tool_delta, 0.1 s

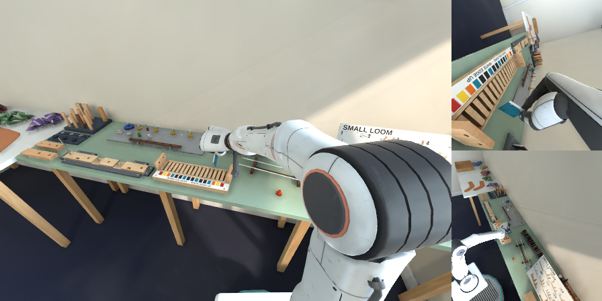R -48 526 654, 5 76 64, -96 -13 23, 0, tips 21 57 176, 24 76 179, 9 63 89, -14 60 80, -31 60 73. Camera 643, 0 62 78, 100 0 0

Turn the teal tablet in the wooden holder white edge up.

R482506468500501500501t502509497i501490497m500501499r500501499l500500500
